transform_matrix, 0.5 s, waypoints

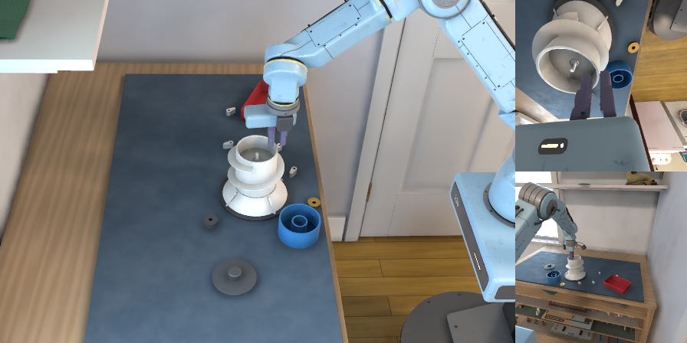R 606 -77 179, 0 -1 -100, -99 -11 0, 13. Base. Camera 732 1052 1158, -5 -72 -69, -100 4 4
matrix: 0.111 -0.994 -0.002 0.606 -0.994 -0.111 -0.007 -0.077 0.006 0.002 -1.000 0.179; gripper: 0.013
base: 0.000 0.000 0.000

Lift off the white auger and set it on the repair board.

matrix: 0.111 -0.994 -0.002 0.610 -0.994 -0.111 -0.007 -0.077 0.006 0.002 -1.000 0.151
